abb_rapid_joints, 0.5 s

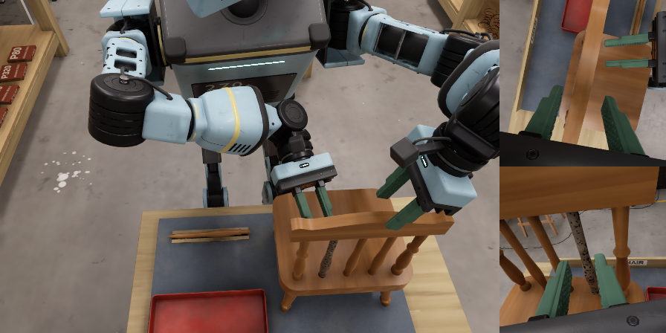R joints 139 2 -109 111 -148 86 -67, 547 79 298, 93 15 -34, 16 -99 0, 27. L joints 137 25 -74 61 109 -105 128, 602 156 422, -2 -33 -94, -100 9 -1, 44. Torso joints 355. Base. Camera 872 -94 921, -60 8 -79, 15 99 -1
T_ROB_R: MoveAbsJ [139.3,2.2,-108.9,111.2,-148.2,86.0,-67.2], vmax, fine, tool0;
T_ROB_R: g_MoveTo 26.9;
T_ROB_L: MoveAbsJ [136.5,25.5,-74.2,60.7,108.8,-104.9,128.2], vmax, fine, tool0;
T_ROB_L: g_MoveTo 44.3;
Set_torso [355.4];
Set_base [0.0,0.0,0.0];

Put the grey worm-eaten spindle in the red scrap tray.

T_ROB_R: MoveAbsJ [137.1,2.0,-110.6,104.3,-150.0,80.2,-69.0], vmax, fine, tool0;
T_ROB_L: MoveAbsJ [131.0,26.7,-74.1,67.2,107.1,-99.6,131.0], vmax, fine, tool0;
Set_base [0.0,-0.2,0.0];
